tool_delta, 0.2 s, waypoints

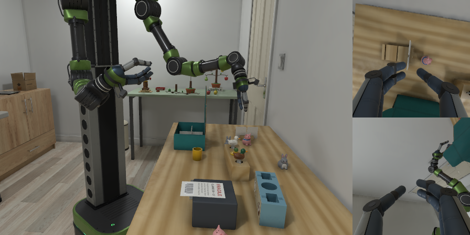R -103 48 913, 91 -25 33, -8 69 72, 22, tips 0 -20 145, 12 19 147, -12 19 147. L 340 249 1217, 20 98 6, -1 6 -100, 22, tips 0 20 145, 12 -19 147, -12 -19 146. Base. Camera 423, 0 24 97, 100 -1 0

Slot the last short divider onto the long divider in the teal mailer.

R519518494500500500501t500501500i500501500m500500500 L495502525500500500499t500500500i500500500m500500500 B500500500
